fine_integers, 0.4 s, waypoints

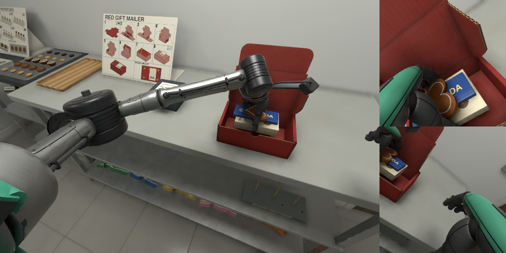R 428 -217 1042, 15 0 -99, 99 0 15, 96, tips 15 -12 123, 21 106 124, 4 106 125, -13 107 122, -28 103 103. L 586 6 963, 4 -8 -100, -100 -1 -3, 79, tips 15 2 125, 20 -92 125, 4 -92 125, -13 -92 121, -28 -88 110. Base. Head 22 38. Camera 124 32 1325, 66 29 -69, 37 -93 -4
42825,-21705,104192,21416,21466,1561,9600,1465,-1233,12276,2101,10612,12401,411,10648,12547,-1279,10676,12194,-2779,10321,10287,58553,583,96313,21992,-21896,1317,7880,1544,191,12504,2045,-9172,12532,372,-9207,12527,-1290,-9197,12125,-2763,-8806,10959,0,0,0,3828,6646

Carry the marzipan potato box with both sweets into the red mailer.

42778,-21699,104220,21413,21464,1572,9600,1469,-1244,12273,2110,10544,12390,449,10591,12528,-1284,10671,12198,-2802,10446,10191,58529,606,92161,22004,-21897,1369,6421,1577,-2507,12578,2089,-7703,12542,397,-8502,12508,-1224,-8821,12139,-2769,-8889,10928,-3,-4,0,3817,6646
